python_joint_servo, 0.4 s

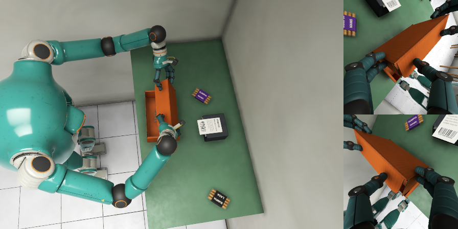R joints 67 35 -13 94 76 -97 107, 549 -80 1006, 14 60 -78, 56 -70 -44, 61, tips 0 -38 146, 12 38 147, -12 42 146. L joints 68 32 -6 84 75 -106 92, 562 111 1005, 6 -61 -79, -66 -62 43, 58, tips 0 35 145, 12 -41 146, -12 -38 146. Torso joints 452. Base. Camera 450 -438 2116, 10 33 -94, 99 -16 5
right.servo_j([1.165, 0.617, -0.235, 1.635, 1.326, -1.693, 1.873])
right.gripper.move(0.061)
right.move_thumb(0.000, -0.038, 0.146)
right.move_index(0.012, 0.038, 0.147)
right.move_middle(-0.012, 0.042, 0.146)
left.servo_j([1.190, 0.562, -0.110, 1.471, 1.308, -1.844, 1.612])
left.gripper.move(0.058)
left.move_thumb(0.000, 0.035, 0.145)
left.move_index(0.012, -0.041, 0.146)
left.move_middle(-0.012, -0.038, 0.146)
torso.move(0.452)
base.move(0.000, 0.000, 0.000)

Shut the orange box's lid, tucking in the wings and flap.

right.servo_j([1.164, 0.608, -0.235, 1.633, 1.325, -1.678, 1.865])
right.gripper.move(0.046)
right.move_index(0.012, 0.037, 0.147)
right.move_middle(-0.012, 0.034, 0.147)
left.servo_j([1.190, 0.561, -0.126, 1.472, 1.321, -1.819, 1.610])
left.gripper.move(0.045)
left.move_thumb(0.000, 0.037, 0.145)
left.move_index(0.012, -0.034, 0.146)
left.move_middle(-0.012, -0.035, 0.147)
